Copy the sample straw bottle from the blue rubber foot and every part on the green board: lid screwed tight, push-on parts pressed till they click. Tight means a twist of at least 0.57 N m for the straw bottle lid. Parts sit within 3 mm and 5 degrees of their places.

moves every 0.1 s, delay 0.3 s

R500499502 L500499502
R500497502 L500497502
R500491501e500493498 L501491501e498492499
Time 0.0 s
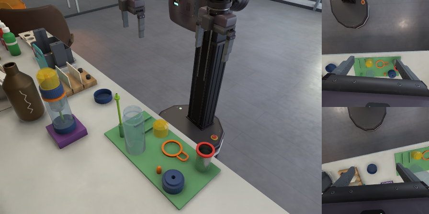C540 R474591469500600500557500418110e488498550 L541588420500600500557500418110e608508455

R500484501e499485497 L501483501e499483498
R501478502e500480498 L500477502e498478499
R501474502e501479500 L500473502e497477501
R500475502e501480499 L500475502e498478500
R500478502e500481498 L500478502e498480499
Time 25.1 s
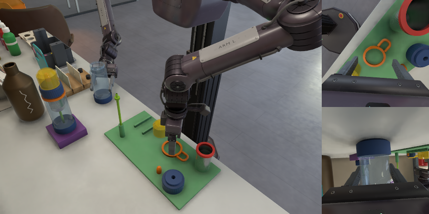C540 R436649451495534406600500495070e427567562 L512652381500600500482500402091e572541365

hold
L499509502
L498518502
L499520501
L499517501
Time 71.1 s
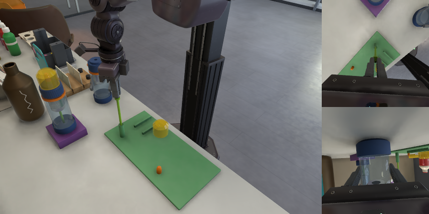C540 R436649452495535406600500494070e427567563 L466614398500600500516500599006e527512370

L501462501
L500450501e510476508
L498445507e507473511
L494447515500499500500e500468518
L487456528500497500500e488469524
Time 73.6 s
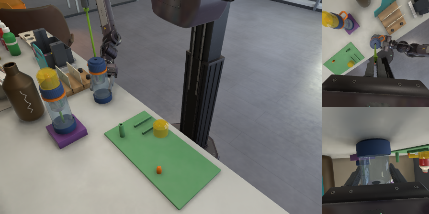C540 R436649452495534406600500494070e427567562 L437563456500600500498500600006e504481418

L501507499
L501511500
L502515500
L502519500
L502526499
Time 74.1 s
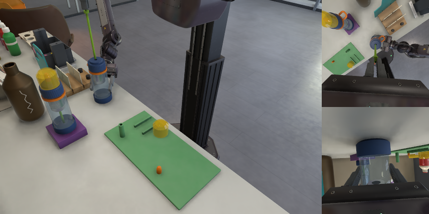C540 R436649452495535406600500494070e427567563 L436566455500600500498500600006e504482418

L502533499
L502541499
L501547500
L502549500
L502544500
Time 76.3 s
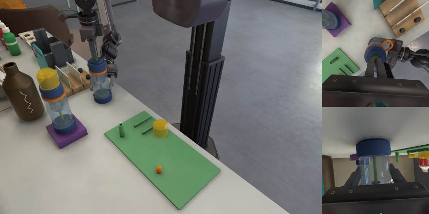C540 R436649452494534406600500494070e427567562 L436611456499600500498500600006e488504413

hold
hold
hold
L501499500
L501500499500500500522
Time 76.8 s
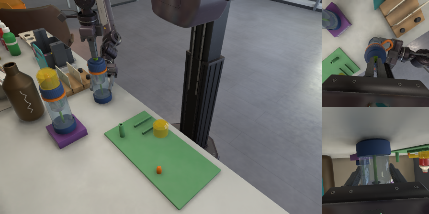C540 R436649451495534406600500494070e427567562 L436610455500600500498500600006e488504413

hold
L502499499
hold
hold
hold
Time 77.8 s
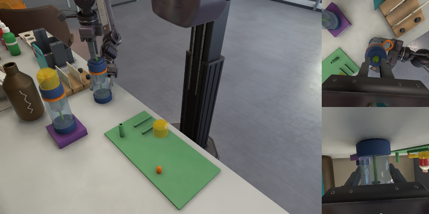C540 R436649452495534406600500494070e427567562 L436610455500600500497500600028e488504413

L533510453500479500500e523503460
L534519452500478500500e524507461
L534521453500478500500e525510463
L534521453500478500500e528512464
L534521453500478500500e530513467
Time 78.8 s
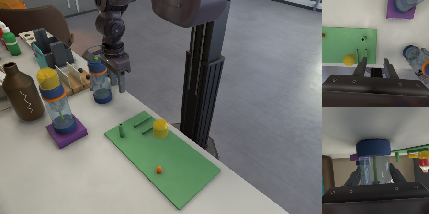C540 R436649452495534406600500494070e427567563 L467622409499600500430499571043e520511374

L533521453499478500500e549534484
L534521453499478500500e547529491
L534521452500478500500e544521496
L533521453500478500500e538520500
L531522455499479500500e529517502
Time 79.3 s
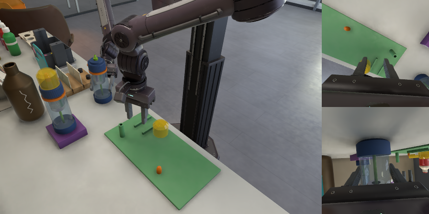C540 R436649451495535406600500494070e427567563 L484633385500600500408500540043e543527363

L528522460499481500500
L518521474500488500500
L508519489500495500500
L502511497499498500500
hold
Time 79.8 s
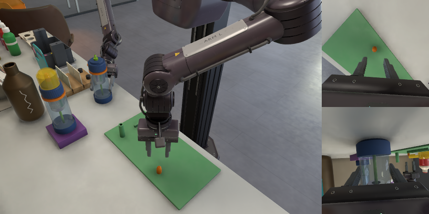C540 R436649451495535406600500494070e427567563 L500645360500600500400500502043e563537362

hold
hold
L501499501
hold
hold
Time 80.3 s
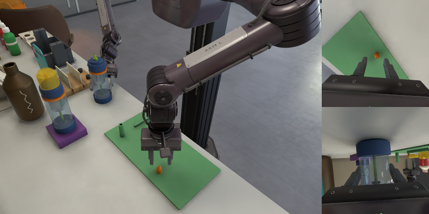C540 R436649451495535406600500494070e427567563 L501650358500600500400500499043e563538362

L500499502
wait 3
L499505500500501500500
L497511500
L497516500
L498519500500501500500
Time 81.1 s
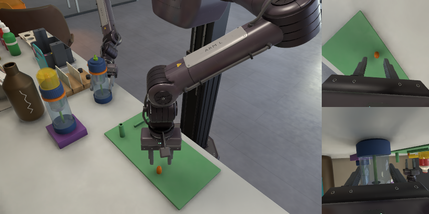C540 R436649451495535406600500494070e427567563 L501650359500600500400500499043e563538362

L500517500
L501512501
L501506501
hold
hold
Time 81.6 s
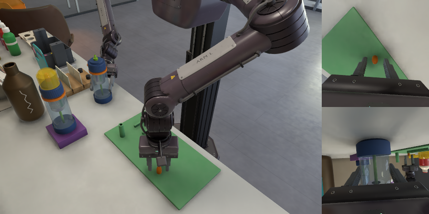C540 R436649451495535406600500494070e427567563 L500659358500600500400500501043e557542362

hold
L501499501500500500466
hold
hold
hold
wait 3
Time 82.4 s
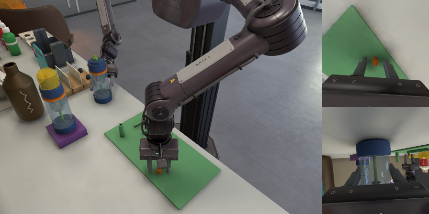C540 R436649451495535406600500494070e427567563 L500660358500600500400500501043e557542362

hold
L500492501
L499481502500500500496
L494471511500500500504
L484465526
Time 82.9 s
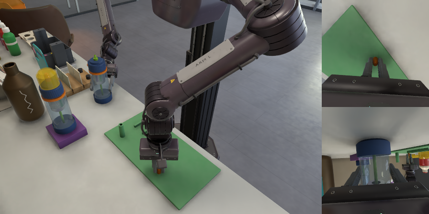C540 R436649451495535406600500494070e427567563 L500660358500600500400500501013e557542362

L476465538
L471470545
L469473549
L468474550
L469474549e458490503
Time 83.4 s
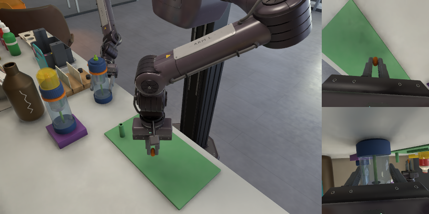C540 R436649451495535406600500494070e427567563 L493645368500600500400500501013e557538362

L469474549
L469474550e451484511
L469474550e450475516
L469474549e449473523
L469474548e452471528
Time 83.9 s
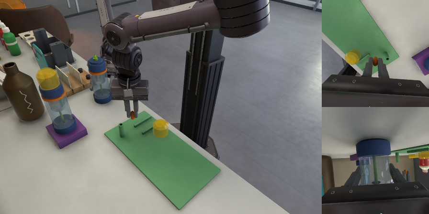C540 R436649451495535406600500494070e427567562 L476630395500600500400500501013e536534363

L469474548e456474532
L470474549e460474536
L470474549e464477539
L469474548e467485539
L470475547e471484543
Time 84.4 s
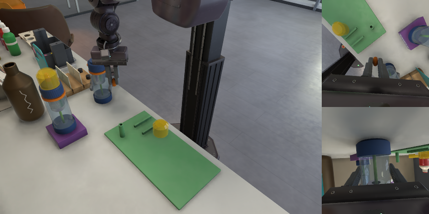C540 R436649451495534406600500494070e427567562 L458616422500600500400500501013e509519377

L471475546e476481546
L477485537e481491538
L487501523e486503523
L495509510e492507510
L499506502
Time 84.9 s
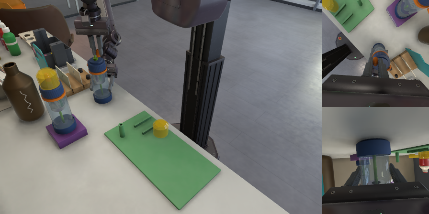C540 R436649452495534406600500494070e427567563 L441602449501600500400501501013e492508401

hold
L502499499
hold
L502499500500500501504
hold
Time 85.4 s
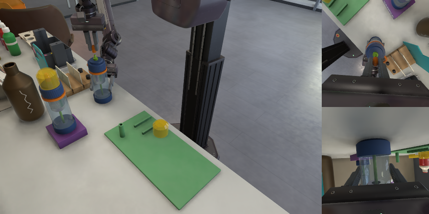C540 R436649451495535406600500494070e427567563 L436604456500600500400500501014e488509408

L501501498
L501504497
L501508498
L502511499
L502512500
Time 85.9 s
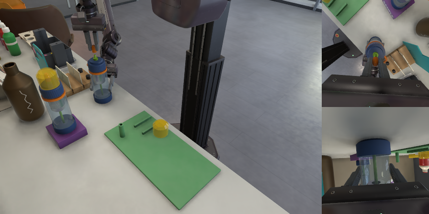C540 R436649452495534406600500494070e427567563 L436604456500600500400500501015e488510407

L502511500
L502511499
L503511499
hold
L502507498500500499490
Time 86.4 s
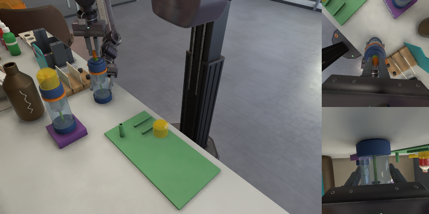C540 R436649452495534406600500494070e427567562 L436609455499600500400499501016e487512407

hold
hold
hold
hold
hold
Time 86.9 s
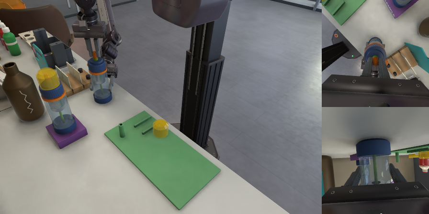C540 R436649452494534406600500494070e427567562 L436610456500600500400500501016e487513407

L502502498
L502498499
L502497499
hold
hold
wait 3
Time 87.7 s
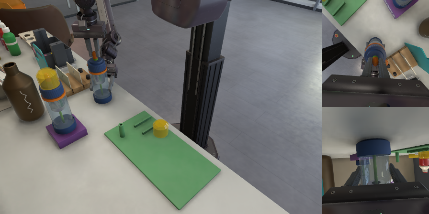C540 R436649451495534406600500494070e427567563 L436610455500600500400500501016e487513407

L501499499
L501500499500500500521
L502500500
hold
hold
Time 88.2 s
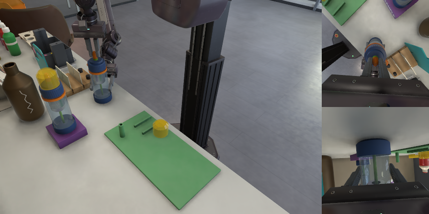C540 R436649452495535406600500494070e427567563 L436610455500600500400500501016e487513407

hold
hold
L501497499
L502488499
L505478498500498500540
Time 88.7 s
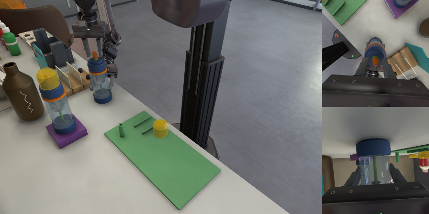C540 R436649452495534406600500494070e427567563 L436610455500600500400500501037e487513407

L517476488500493500500
L530481477500487500500e522488471
L539500469500483500500
L544519465500480500500
L545529465500480500500
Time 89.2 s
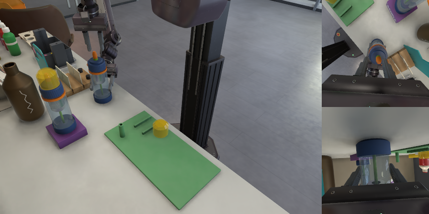C540 R436649452495534406600500494070e427567562 L441602452500600500400500494037e490509403

L544529466500480500500e529517465
L544528466500480500500e532515469
L545528466500480500500
L545529466500480499500
L545528465500480499500
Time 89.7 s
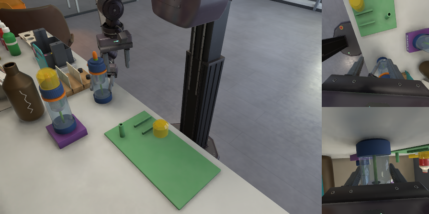C540 R436649451495535406600499494070e427567563 L464613432500600500410500457068e506514381

L545528465500480500500e547517479
L544529466500480500500e552520482
L542529467500481500500e557529486
L539528470500483500500e557531491
L526525480499489500500e537524497
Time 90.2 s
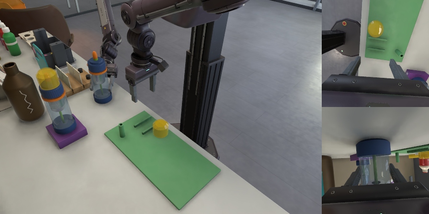C540 R436649452495535406600500494070e427567563 L488629413500600501433500426077e530524366

L512522491499495500500
L503513498
L500503500
hold
hold
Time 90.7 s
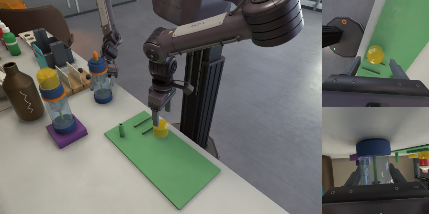C540 R436649451495535406600500494070e427567562 L502644402500600500451500413077e553538362

hold
L499507501
L497516502
L498524501
L500529501
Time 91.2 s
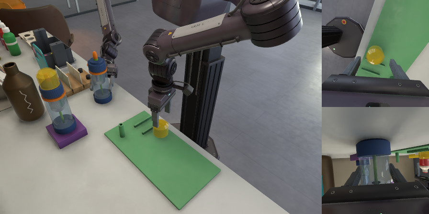C540 R436649451495535406600500494070e427567562 L502644402500600500451500413077e553538362

L501525501e497518501
L501517500
L501508500
L500502501
L501500501
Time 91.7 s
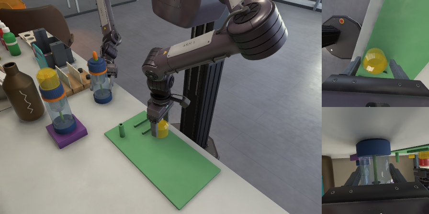C540 R436649451495535406600500494070e427567563 L501657402500600500451500413077e549545362

hold
hold
hold
L501499500500500500474
hold
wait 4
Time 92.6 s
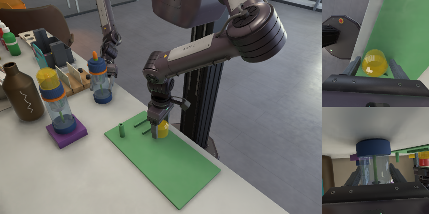C540 R436649451495535406600500494070e427567563 L501659402500600500451500413077e549547362

hold
hold
L500494501
L500483502500500500494
L494471507
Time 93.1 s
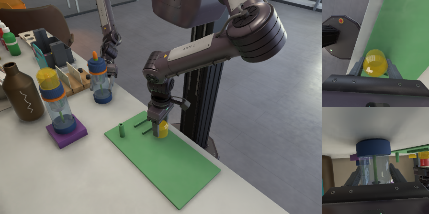C540 R436649451495535406600500494070e427567563 L501659402500600500451500413056e549547362

L483461514
L473458522
L466460528e454486506
L463463532e448483509
L462464532e447474515
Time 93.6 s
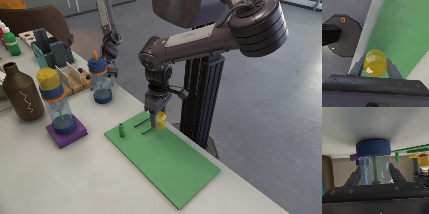C540 R436649451495535406600500494070e427567563 L498647405499600500451500413055e547543362

L463464532e449464521
L463463532e454458526
L463463531e461461529
L463463531e466464532
L463464531e471468533
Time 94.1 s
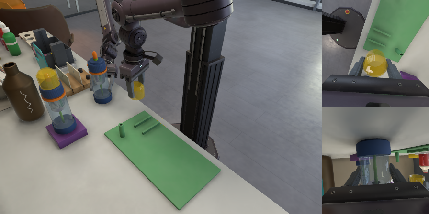C540 R436649451495534406600500494070e427567562 L477626422500600500451500413055e520529369

L463463531e474475534
L464463531e478474537
L463464530e481473540
L464474530e479485539
L466493528e476500537
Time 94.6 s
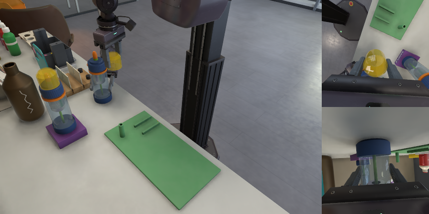C540 R436649452495534406600500494070e427567562 L456606439500600500451500413055e501510387

L475510520
L489519509
L499517502
L503508499
hold
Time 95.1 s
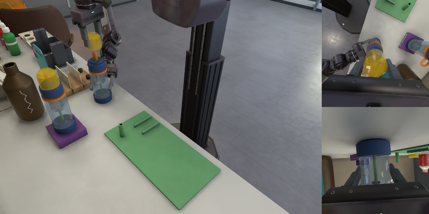C540 R436649452495534406600499494070e427567562 L436598456501600500451500413055e489506408

hold
hold
hold
hold
L502500498
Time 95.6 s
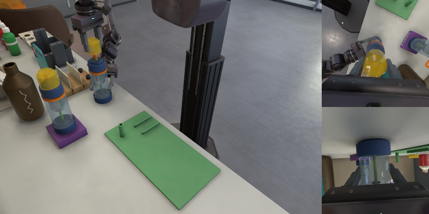C540 R436649452495535406600500494070e427567562 L436602455500600500451500413055e489507408

hold
hold
L502499500
hold
hold
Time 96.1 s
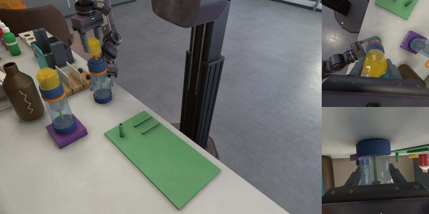C540 R436649452495534406600500494070e427567562 L436602455500600500451500413055e489508407

L503501500
L503504501
L502509501
L502513500
L502516499
L502517499
L502515500500500500504
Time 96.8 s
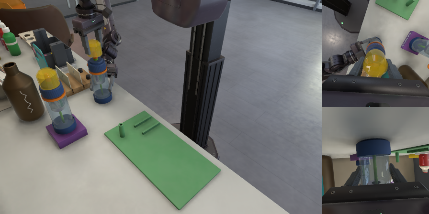C540 R436649452495534406600500494070e427567562 L437605456500600500451500413056e488509407

L502511500
L503510500
L503511499e498504502
hold
L503511499
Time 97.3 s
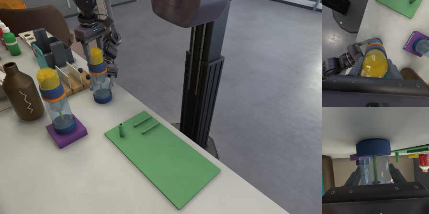C540 R436649452495534406600500494070e427567562 L437612456500600500451500413057e486514407

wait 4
L502505499
L502500499
R501497499 L502495499
R501496500 L502490500
R502497501
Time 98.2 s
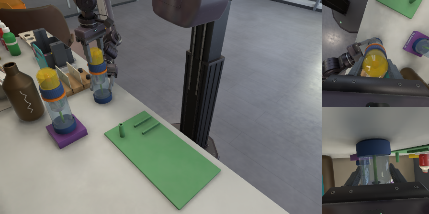C540 R436649452494534406600500494070e427567562 L437613456500600500451500413058e486513408

R502501501
R501504501 L502500500
R501506501 L502504500
L502506499
L502507499
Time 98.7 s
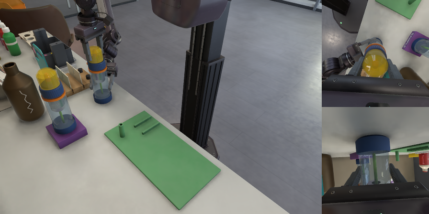C540 R436647451495534406600500494070e427566563 L437611455500600500451500413058e487512408

L503509499
L503511499
L503512499500500500500
hold
hold
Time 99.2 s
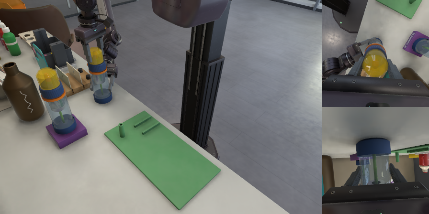C540 R436649452494534406600500494070e427567562 L437612456500600500451500413058e486513408

hold
L502504499
L501498499
L501497499
hold
L503497500
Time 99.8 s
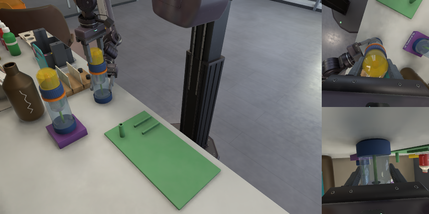C540 R436649452494534406600500494070e427567562 L437613456500600500451500413058e486514407

hold
hold
R501501500
hold
L502499500
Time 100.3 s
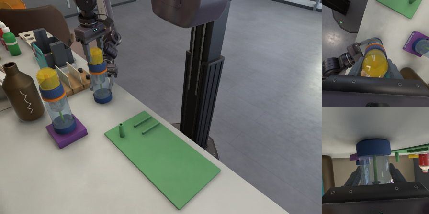C540 R436649452495534406600500494070e427567563 L437612455500600500451500413058e486513407

R501500500500500500535 L502500500500500500521
hold
hold
hold
hold
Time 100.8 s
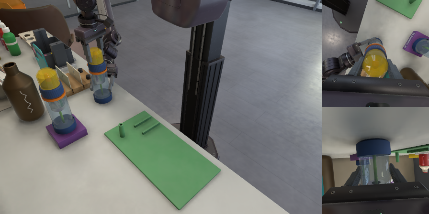C540 R436649452495534406600500494070e427567563 L437612455500600500451500413058e486514407

hold
R502499501 L502498500
R502496510 L502488500e502492502
R503492521 L502475499e505485502
R503487532 L502462500e508480501
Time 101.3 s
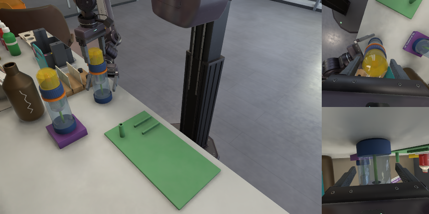C540 R436649452495534406600500494105e427567563 L437612455500600500451500413079e486514407

R503484540 L503454499e511477500
R504484543 L511455490e517475493
R504485541 L520462479e526471486
R503487532 L531475465e534476473
R503490521 L540489455e538488462
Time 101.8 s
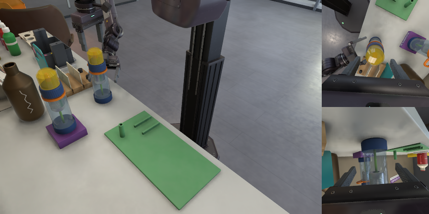C540 R437644465494535406600499494105e430559573 L437597455500600500451500413079e490504407

R502495510 L543496453e541496461
L541497456e541499466
L531497467e533500476
L521498479
L511499491
